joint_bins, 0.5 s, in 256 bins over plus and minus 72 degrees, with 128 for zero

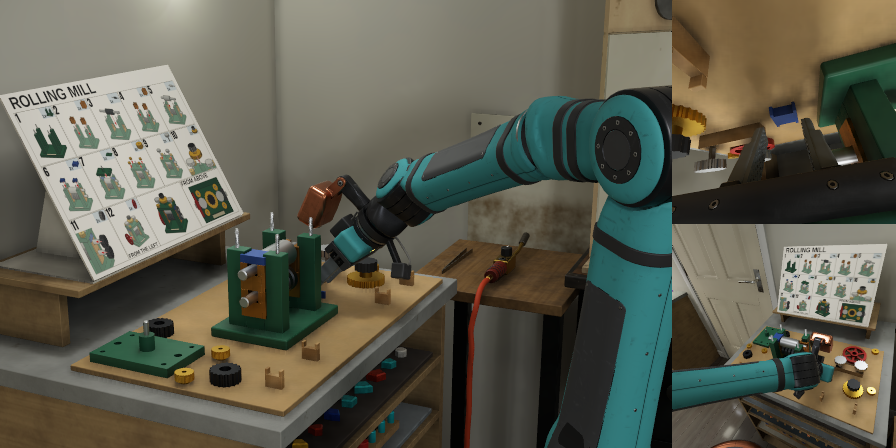R joints 45 -16 128 42 38 -63, 504 -311 47, 68 -10 -72, 14 99 0, 41. Camera -54 1172 576, 33 -91 -27, -94 -34 0

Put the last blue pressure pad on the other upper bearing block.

128 129 131 132 125 123 94
